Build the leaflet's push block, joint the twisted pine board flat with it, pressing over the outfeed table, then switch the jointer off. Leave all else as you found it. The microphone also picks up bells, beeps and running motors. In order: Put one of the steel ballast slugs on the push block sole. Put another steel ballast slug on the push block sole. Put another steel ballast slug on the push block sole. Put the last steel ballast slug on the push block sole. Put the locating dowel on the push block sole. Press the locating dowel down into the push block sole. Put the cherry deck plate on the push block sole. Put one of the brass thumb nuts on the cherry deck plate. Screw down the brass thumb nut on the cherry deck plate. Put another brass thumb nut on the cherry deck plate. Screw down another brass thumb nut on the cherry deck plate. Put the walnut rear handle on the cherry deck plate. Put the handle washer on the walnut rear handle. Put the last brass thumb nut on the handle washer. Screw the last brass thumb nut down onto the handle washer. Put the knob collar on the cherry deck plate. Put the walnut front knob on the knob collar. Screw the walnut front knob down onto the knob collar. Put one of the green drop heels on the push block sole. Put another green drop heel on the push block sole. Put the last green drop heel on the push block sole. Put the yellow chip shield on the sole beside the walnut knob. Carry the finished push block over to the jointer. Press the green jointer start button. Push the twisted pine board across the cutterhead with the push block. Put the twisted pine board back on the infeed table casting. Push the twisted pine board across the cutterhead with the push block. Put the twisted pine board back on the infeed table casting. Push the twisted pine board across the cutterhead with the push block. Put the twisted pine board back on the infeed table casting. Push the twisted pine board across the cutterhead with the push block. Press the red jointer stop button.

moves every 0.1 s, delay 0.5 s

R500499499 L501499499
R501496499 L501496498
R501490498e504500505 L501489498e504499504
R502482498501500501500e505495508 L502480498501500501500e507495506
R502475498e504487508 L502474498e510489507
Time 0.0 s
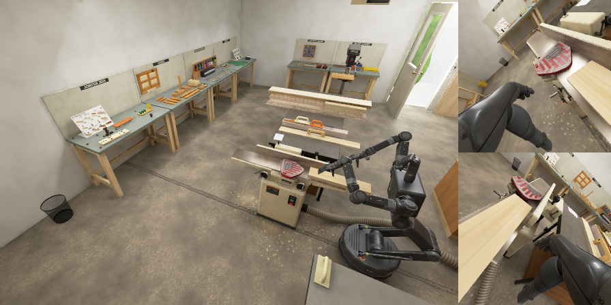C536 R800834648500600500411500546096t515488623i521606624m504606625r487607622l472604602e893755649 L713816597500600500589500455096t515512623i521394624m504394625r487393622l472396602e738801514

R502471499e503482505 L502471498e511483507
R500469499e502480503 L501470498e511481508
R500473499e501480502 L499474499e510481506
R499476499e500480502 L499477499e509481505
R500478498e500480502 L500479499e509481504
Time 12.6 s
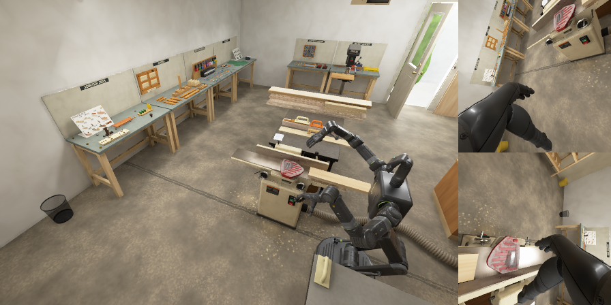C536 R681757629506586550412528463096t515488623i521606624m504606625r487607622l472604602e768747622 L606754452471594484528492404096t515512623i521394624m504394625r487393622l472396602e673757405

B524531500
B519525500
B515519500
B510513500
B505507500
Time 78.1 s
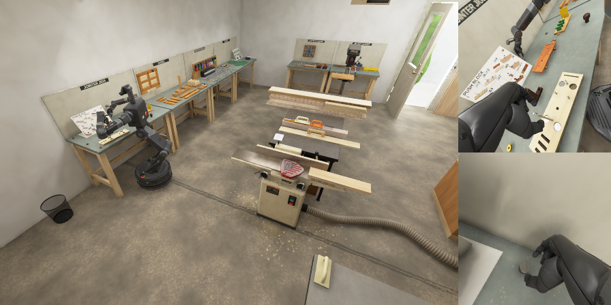C536 R056841953487597479416500554025t515519624i515574625m506543574r490541566l478539560e159780969 L130803806500600500542500409019t515477624i515429625m506457574r490460566l478460559e165776716

L491499445500485500500
L492499445500486500500e531490502
L492500444500485500500e526493503
L492500444499485500500e520495503
L492500447499486500500e517496502
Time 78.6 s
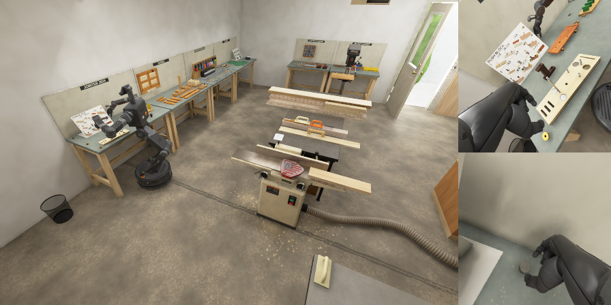C536 R056841953487597479416500554025t515519624i515574625m506543574r490541566l478539560e159780969 L125803777500600500564500423019t515477624i515429625m506457574r490460566l478460559e195768708

L494499459499489500500
L496499474500493500500
L498500488
L499499497499499500500
hold
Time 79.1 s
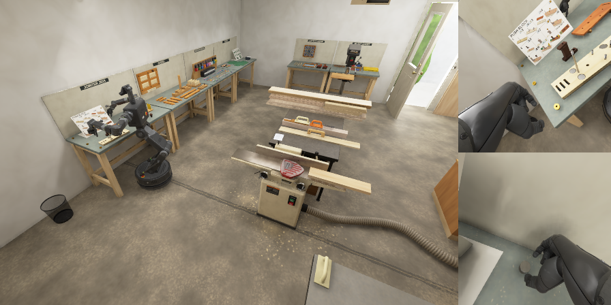C536 R056841952487597479416500554025t515519624i515574625m506543574r490541566l478539560e159781969 L120803749500600501582500443019t515477624i515429625m506457574r490460566l478460559e210763709

hold
hold
hold
L501499501
L501499502
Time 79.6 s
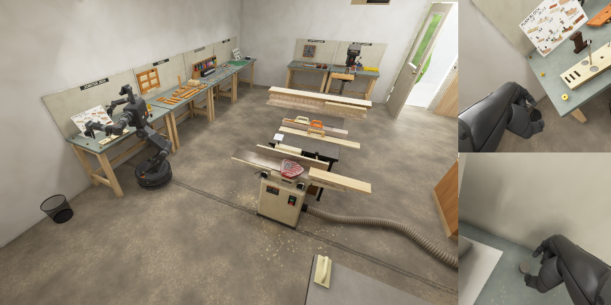C536 R056841952487597479416500554025t515519624i515574625m506543574r490541566l478539560e159780969 L118803740500600500587500450019t515477624i515429625m506457574r490460566l478460559e213762709

hold
hold
hold
R498504499
R497510498
R495516496
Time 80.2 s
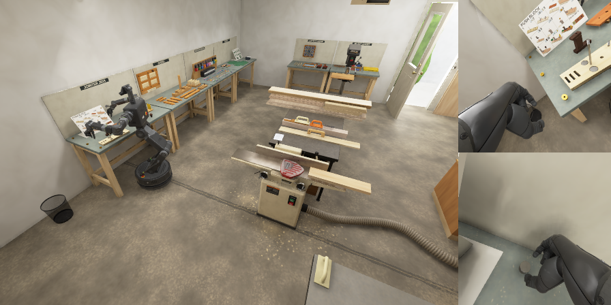C536 R056841952487597479416500554025t515519624i515574625m506543574r490541566l478539560e159780969 L119803740500600500587500450019t515477624i515429625m506457574r490460566l478460559e213762709

R495518497
R497517497
R500515500
R500510500
R500507501
R500503500
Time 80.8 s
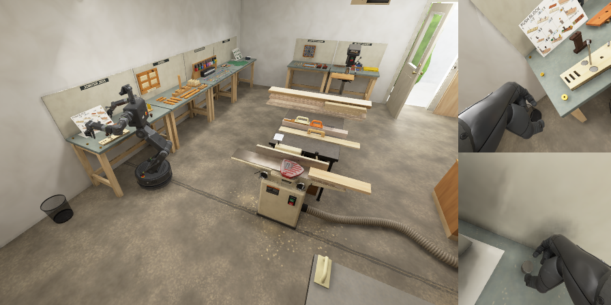C536 R055845952487597479416500554025t515519624i515574625m506544574r490541566l478539560e157782967 L119803740500600500587500450019t515477624i515429625m506457574r490460566l478460559e213762709

hold
hold
Rt501503500i500498500
Rt501505500i500496500
Rt500505500
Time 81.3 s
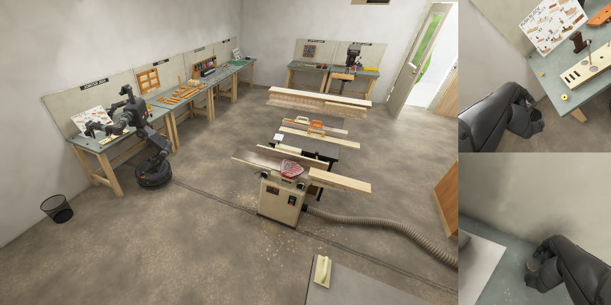C536 R054852951487597479416500554025t515519624i515574625m506544574r490541566l478539560e156785966 L119803740500600500587500450019t515477624i515429625m506457574r490460566l478460559e213762709

Rt500504500i500496500
Rt500503500i500496500
Rt500503500
Rt500503500i500496500
Rt500499500i499500500
Rt500506499i500493499m500500499r500500499l501500499
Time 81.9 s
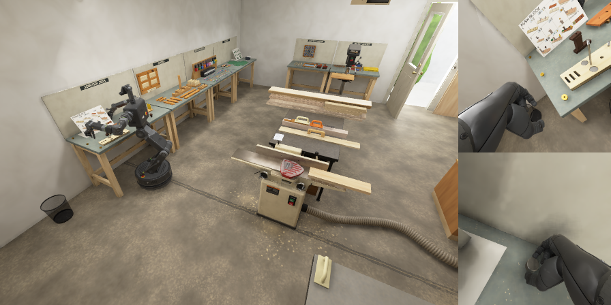C536 R054852951487597479416500554018t515524624i515571625m506543574r490541566l478539560e156785966 L119803740500600500587500450019t515477624i515429625m506457574r490460566l478460559e213762709

Rt501514496i502486496m500500497r500500497l501500497
Rt502520494i503481494
Rm500500497r500500497l501500497
Rt501519494i502482494m500500497r500500497l501500497
Rm500500497
Rm500500497r500500497l500500498
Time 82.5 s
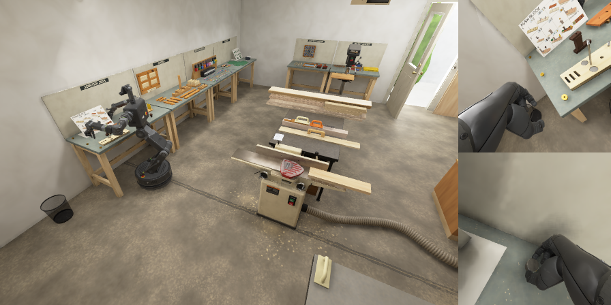C536 R054852951487597479416500554014t515526624i515568625m506543573r490541566l479539559e156785966 L119803740500600500587500450019t515477624i515429625m506457574r490460566l478460559e213762709

Rm500500497r500500497l500500498
hold
Rm500500497r500501497l500501498
hold
R500496500
R501492500m500501498r500501499l500501499e500493502
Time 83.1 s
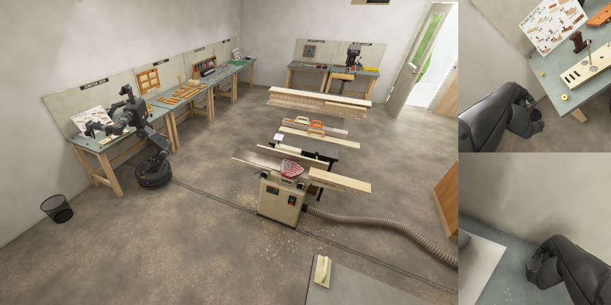C536 R054852951487597479416500554012t515528624i515567625m506544569r490540561l479539555e156785966 L119803740500600500587500450019t515477624i515429625m506457574r490460566l478460559e213762709

R503484497500499500500
R507478493500496500500
R514469484500491500500r499501499l500501499
R522464477500486500500
R526460471499483500500
